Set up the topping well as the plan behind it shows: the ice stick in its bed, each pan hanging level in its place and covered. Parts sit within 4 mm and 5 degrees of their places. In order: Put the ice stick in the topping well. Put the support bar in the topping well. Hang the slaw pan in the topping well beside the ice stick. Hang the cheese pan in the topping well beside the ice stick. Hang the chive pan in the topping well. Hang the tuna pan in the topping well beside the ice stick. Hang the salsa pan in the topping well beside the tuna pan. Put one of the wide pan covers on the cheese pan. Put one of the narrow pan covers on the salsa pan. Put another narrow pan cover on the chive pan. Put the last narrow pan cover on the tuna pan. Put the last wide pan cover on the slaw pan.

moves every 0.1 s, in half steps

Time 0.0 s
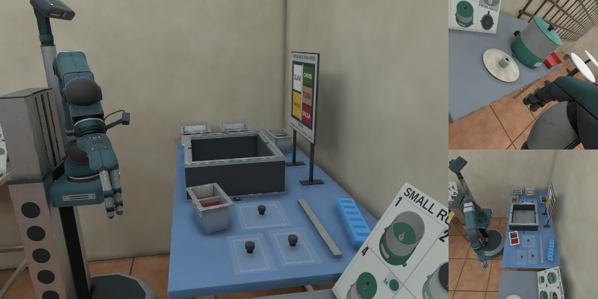C518 R437576410500600500544500410096t515488623i521606624m504606625e383513514

hold
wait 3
Re500492500
hold
R500502500e501486497
Re501484497
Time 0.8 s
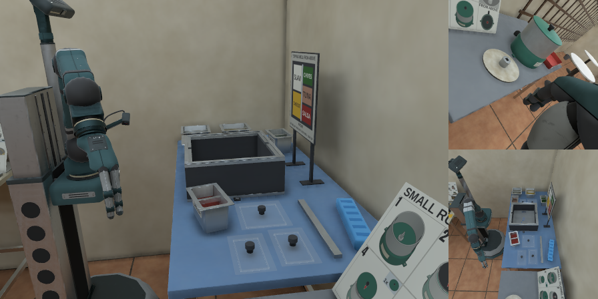C518 R437576410500600500544500410096t515488623i521606624m504606625e383512513

Re501480497
Re501482497
Re501480497
Re501478496
Re503476495
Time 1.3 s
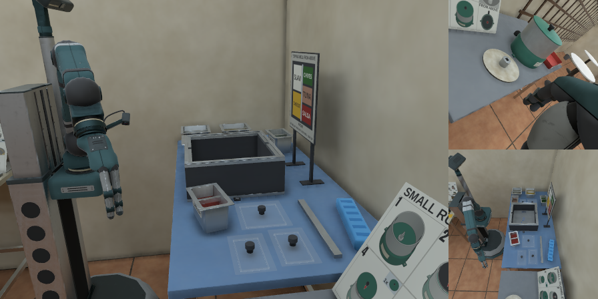C518 R437576410500600500544500410096t515488623i521606624m504606625e383506512

Re503474495
Re503474495
R500502500e504472492
Re504470492
Re504468492
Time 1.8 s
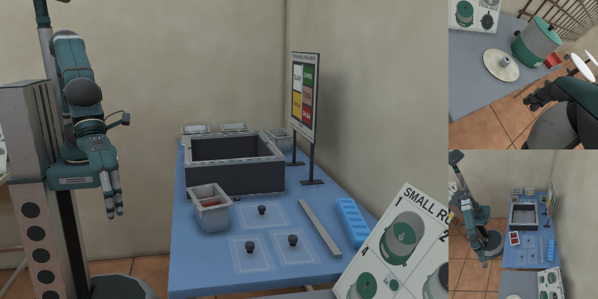C518 R437576410500600500544500410096t515488623i521606624m504606625e384499511

Re503468491
Re505468490
Re505468490
Re505468488
Re506468487
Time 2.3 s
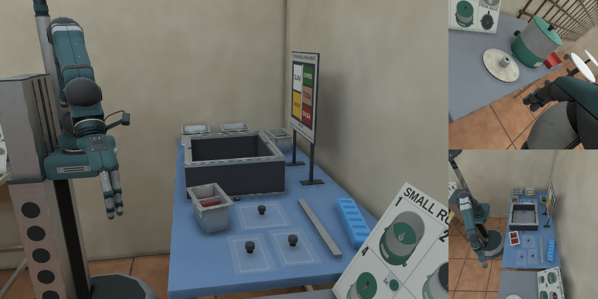C518 R437576410500600500544500410096t515488623i521606624m504606625e385491508

Re506468487
Re506468487
Re506468487
Re508470485
Re508470485
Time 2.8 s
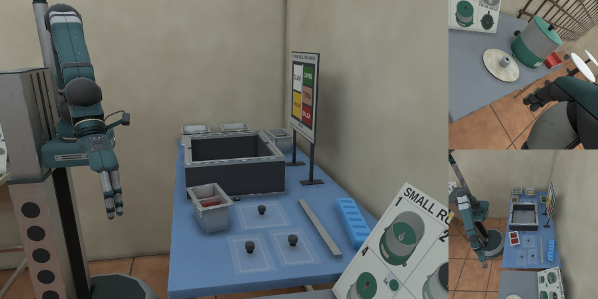C518 R437576410500600500544500410096t515488623i521606624m504606625e387482504

Re508470485
Re508470485
Re508472485
Re508474485
Re508474485
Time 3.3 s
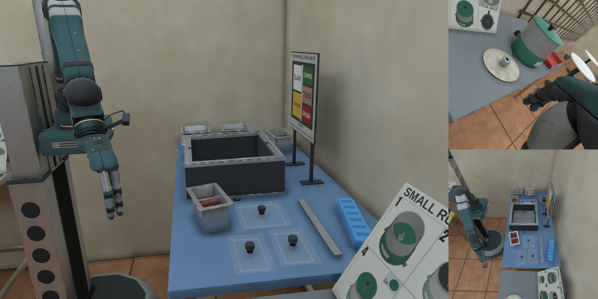C518 R437576410500600500544500410096t515488623i521606624m504606625e389475500

Re507474483
Re509474482
Re509474482
Re509476482
Re509478482
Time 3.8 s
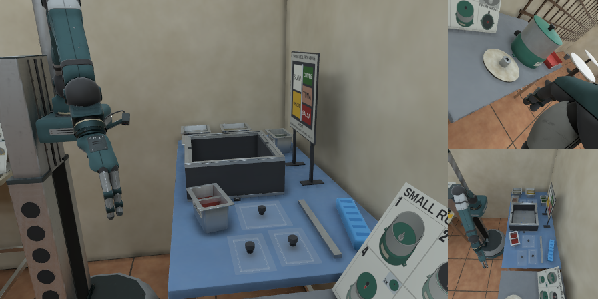C518 R437576410499600500544500410096t515488623i521606624m504606625e391468496

Re509478482
Re509478482
Re509478482
Re509480482
Re509480482
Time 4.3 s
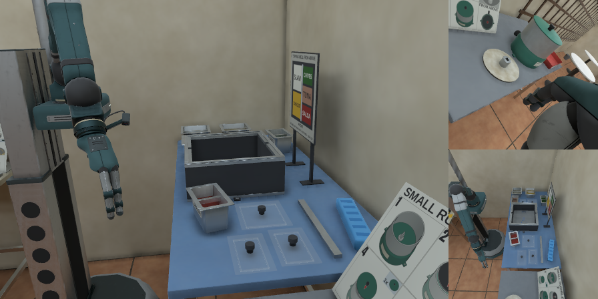C518 R437576410499600500544500410096t515488623i521606624m504606625e394462491

Re509480482
Re509480482
Re509482482
Re509482482
Re507484483
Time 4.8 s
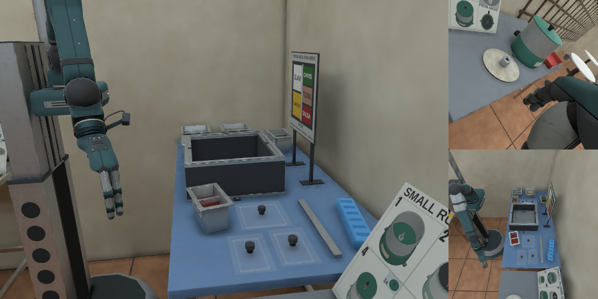C518 R437576410499600500544500410096t515488623i521606624m504606625e396457486

Re508486485
Re506488487
R500498500e505488490
Re505490490
Re503490491
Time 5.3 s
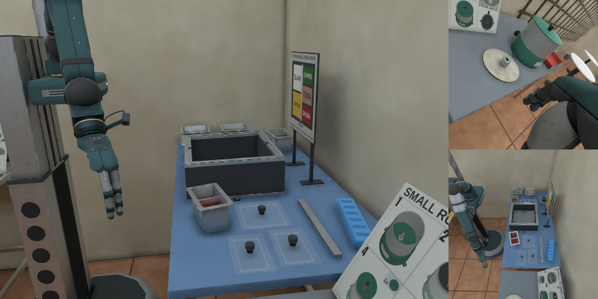C518 R437576410500600500544500410096t515488623i521606624m504606625e398454483

Re504492492
Re504492492
R500498500
Re503494495
hold
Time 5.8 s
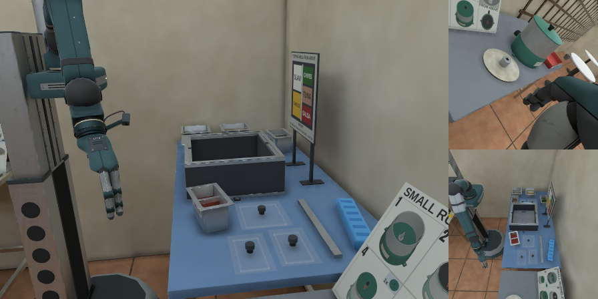C518 R437576410500600500544500410096t515488623i521606624m504606625e399452481

Re503494495
hold
R500498500
hold
hold
hold
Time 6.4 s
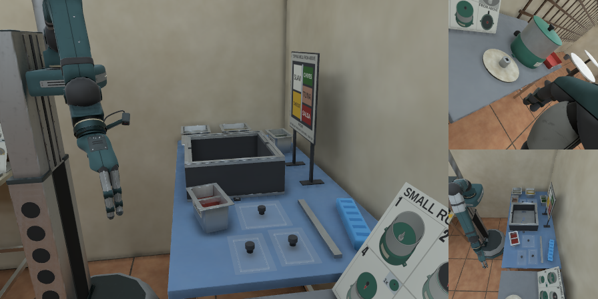C518 R437576410500600500544500410096t515488623i521606624m504606625e399452480

R500496500e501494497
R500484500e501482497
R500468500e500468500
R500456500e499458503
R500452500e499454503
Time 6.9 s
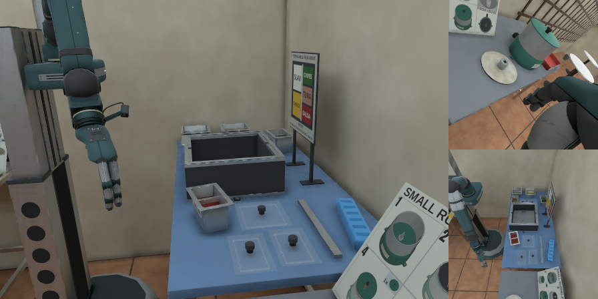C518 R437570410500600500544500410096t515488623i521606624m504606625e399446480

R501458502e500458500
R501474502e501470497
R500490500
hold
hold
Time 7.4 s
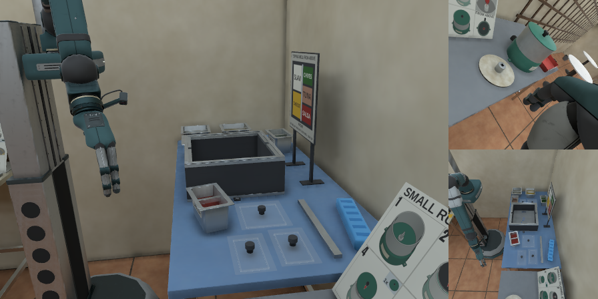C518 R437564410500600500544500410096t515488623i521606624m504606625e399439480

hold
hold
hold
Ri501500500
Rm501500500
Ri502500500m502500500
Rm502500500
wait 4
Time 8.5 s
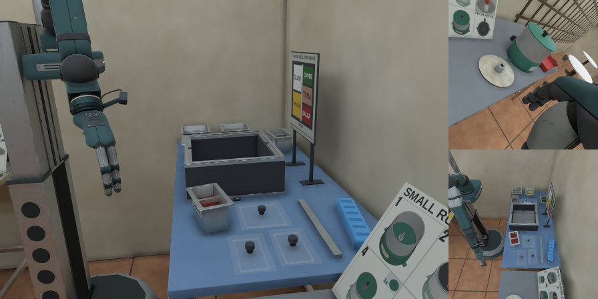C518 R437564410500600500544500410096t515488623i523606624m506606625e399439480

R516504510499492503500t500509501i501488501m500491500
R534506521497484505500t500511501i501487501m500488500
R553510533494476508500t500508501i500494501m500488500
R566512542492470509500t500505500i500497500m500495500
R575514549492466509500t500504501i500498500m500499500
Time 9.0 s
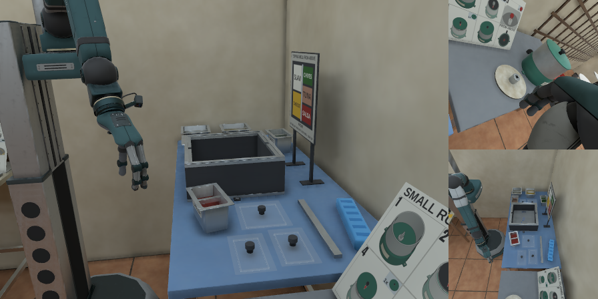C518 R449566417494600495561500421080t515499624i524594626m506594625e405441482

R577516555493466511500t500514501i500492500m500496500
R577516557491464511500t500504500i499500500m500498500
R576516560490464509500t500513500i499496501m500492500
R575516564490464509500t500494499i500502500m500501500
R572516565490464509500
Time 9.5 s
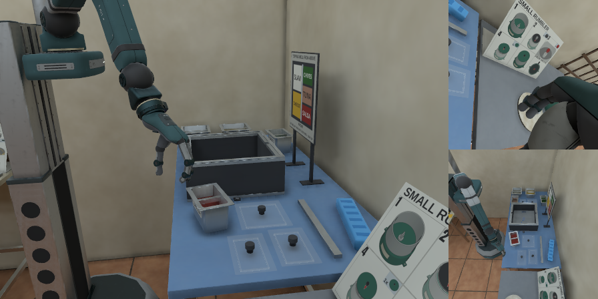C518 R468571432488598483584501445068t515507625i523590626m506590625e416444489

R570516568488464508500
R568516568488464508500
R562516568490466507500t500499500
R557514566492468507500
R544510553494474506500
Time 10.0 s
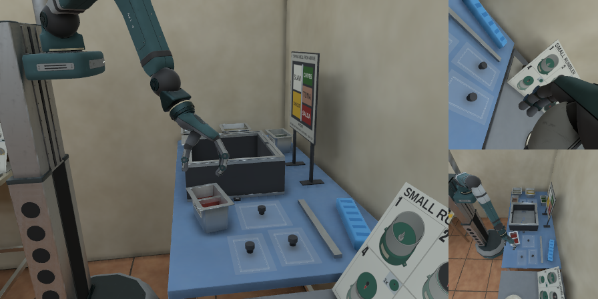C518 R485575448487595470596504474076t515501624i524592626m506592625e426447497

R531508538495482504500
R518504522496490501500
hold
hold
hold
B502500500
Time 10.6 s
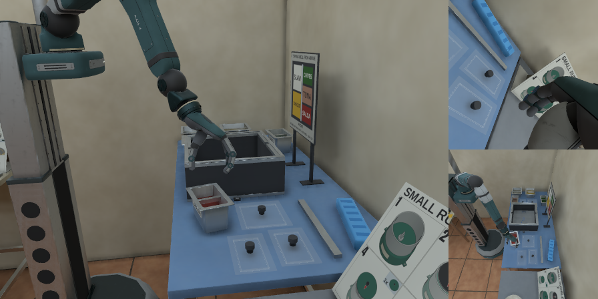C518 R488575452488594467598505480076t515501624i524592626m506592625e429448499

B509500501
B519500502
B529500503
B538500504
B546500505
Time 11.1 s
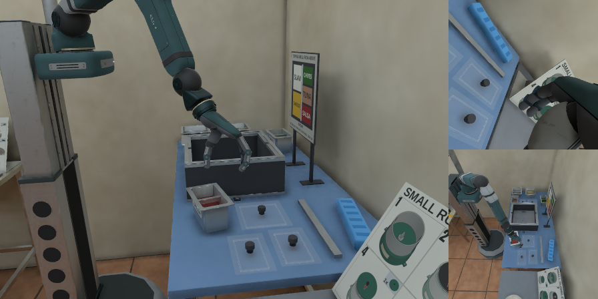C518 R500575454489594467598505480076t515501624i524592626m506592625e441448501

B553500505
B559500506
B564500507
B568501507
B569501507
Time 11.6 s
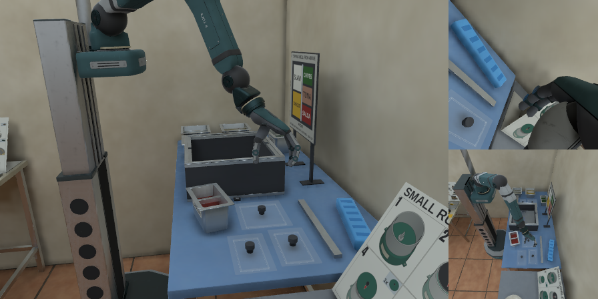C518 R534575461489594467598505483076t515501624i524592626m506592625e473448506

B570500506
B569500505
B567501507
B562501507
B556500504
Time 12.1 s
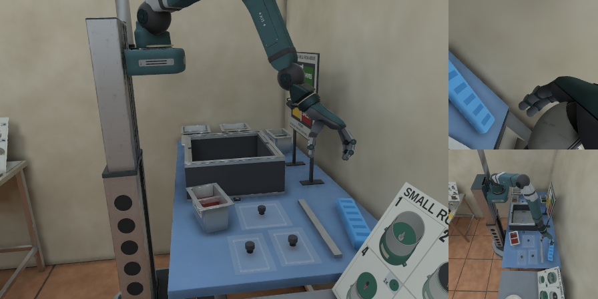C518 R572576469490594467599505485076t515501624i524592626m506592625e510448513

B550500503
B543500505
B534500504
B524500502
B515500502
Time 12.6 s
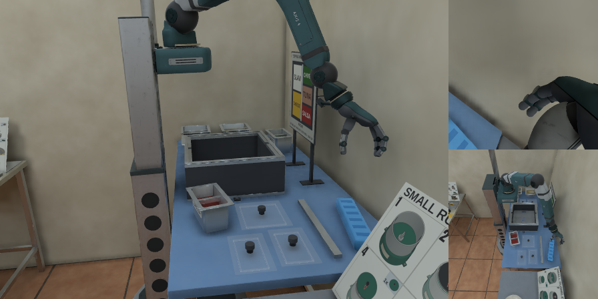C518 R594576474490594466599505486076t515501624i524592626m506592625e531448517

hold
hold
hold
hold
hold
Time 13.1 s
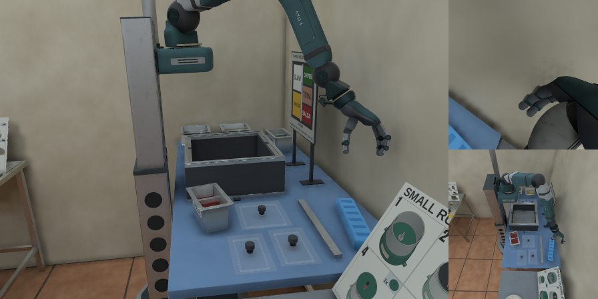C518 R595575474491594466599505486076t515501624i524592626m506592625e533448518

R494514502
R487532504
R487554504
R492572502
R497588503
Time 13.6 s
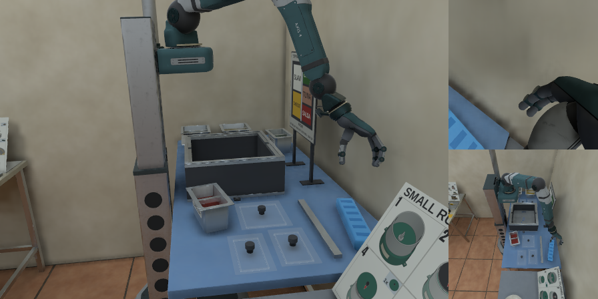C518 R593586475490594466599505486076t515501624i524592626m506592625e535456516

R500592500
R500592500
R499586503
R501580502
R501574502
